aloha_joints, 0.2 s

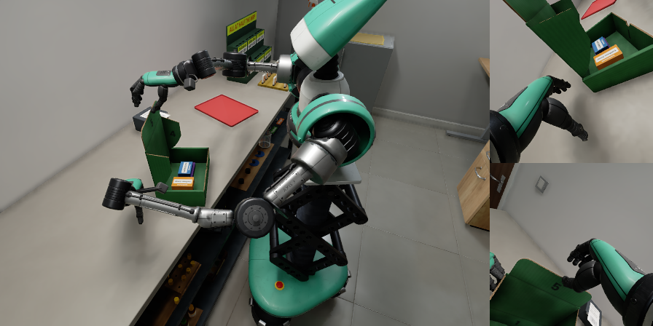R joints 93 13 -70 96 27 -89 68, 578 67 1177, 47 2 -88, 88 5 47, 34, tips 15 22 125, 21 71 126, 4 71 126, -13 72 122, -27 74 109. L joints 56 37 -31 64 89 -82 -66, 591 244 927, 4 -13 -99, -29 95 -14, 96, tips 15 12 123, 21 -106 124, 4 -106 126, -13 -107 122, -28 -104 102. Torso joints 273. Base. Camera 261 836 1594, 1 -77 -63, -100 -3 3
[0.980, 0.649, -0.540, 1.118, 1.549, -1.439, -1.146, 1.00, 0.015, 0.012, 0.123, 0.021, -0.106, 0.124, 0.004, -0.106, 0.126, -0.013, -0.107, 0.122, -0.028, -0.104, 0.102, 1.630, 0.230, -1.229, 1.683, 0.473, -1.562, 1.184, 0.36, 0.015, 0.022, 0.125, 0.021, 0.071, 0.126, 0.004, 0.071, 0.126, -0.013, 0.072, 0.122, -0.027, 0.074, 0.109, 0.273, 0.000, 0.000, 0.000]

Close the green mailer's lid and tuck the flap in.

[0.980, 0.649, -0.541, 1.118, 1.549, -1.439, -1.146, 1.00, 0.015, 0.012, 0.123, 0.021, -0.107, 0.123, 0.004, -0.106, 0.125, -0.013, -0.107, 0.122, -0.028, -0.104, 0.103, 1.620, 0.229, -1.231, 1.686, 0.483, -1.568, 1.179, 0.24, 0.015, 0.028, 0.125, 0.021, 0.064, 0.126, 0.004, 0.065, 0.126, -0.013, 0.066, 0.122, -0.027, 0.069, 0.109, 0.273, 0.000, 0.000, 0.000]
